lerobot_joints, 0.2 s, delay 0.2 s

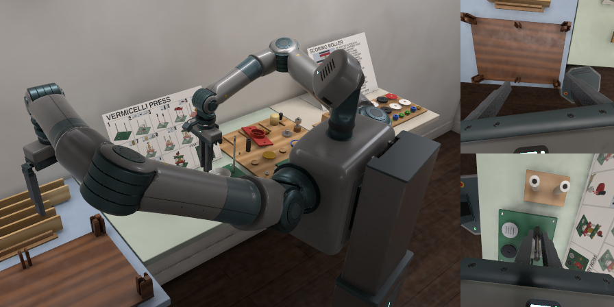R joints 103 22 -110 105 -81 73 2, 562 -56 100, -1 0 -100, 98 -22 0, 19. L joints -16 123 20 97 122 -88 17, 501 520 340, 0 0 -100, 0 -100 0, 128. Torso joints 677. Base. Camera -373 969 1080, 52 -65 -56, -77 -64 3
{"right_j1.pos": 103.3, "right_j2.pos": 21.7, "right_j3.pos": -109.7, "right_j4.pos": 105.0, "right_j5.pos": -81.4, "right_j6.pos": 72.9, "right_j7.pos": 2.4, "right_grip.pos": 15, "left_j1.pos": -15.9, "left_j2.pos": 123.1, "left_j3.pos": 20.5, "left_j4.pos": 97.3, "left_j5.pos": 121.7, "left_j6.pos": -87.5, "left_j7.pos": 17.3, "left_grip.pos": 100, "t1.pos": 676.8, "forward.pos": 0.0, "left.pos": 0.0, "turn_left.pos": 0.0}

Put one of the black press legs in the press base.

{"right_j1.pos": 100.7, "right_j2.pos": 21.4, "right_j3.pos": -111.0, "right_j4.pos": 105.0, "right_j5.pos": -84.6, "right_j6.pos": 71.0, "right_j7.pos": 3.3, "right_grip.pos": 9, "left_j1.pos": -15.8, "left_j2.pos": 123.1, "left_j3.pos": 20.5, "left_j4.pos": 97.3, "left_j5.pos": 121.7, "left_j6.pos": -87.5, "left_j7.pos": 17.3, "left_grip.pos": 100, "t1.pos": 676.9, "forward.pos": 0.0, "left.pos": 0.0, "turn_left.pos": 0.0}
